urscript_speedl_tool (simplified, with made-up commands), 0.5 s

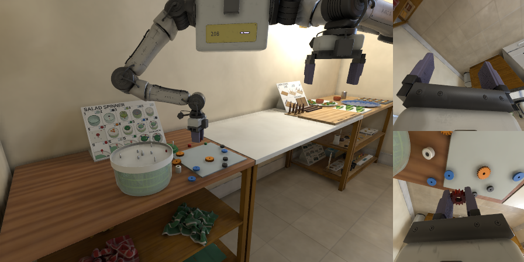R 1 344 907, 0 100 0, 45 0 90, 27. L 347 53 560, 0 100 0, 98 0 -18, 94. Base. Camera 498, 0 32 95, 100 1 0

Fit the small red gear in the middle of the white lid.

right: speedl(in_tool([0.140, -0.193, -0.049, 0.00, 0.01, -0.36]), a=5)
right: rq_move(255)
left: speedl(in_tool([0.000, 0.000, 0.000, 0.00, 0.00, 0.00]), a=5)
left: rq_move(0)
set_base([0.000, 0.000, 0.000])
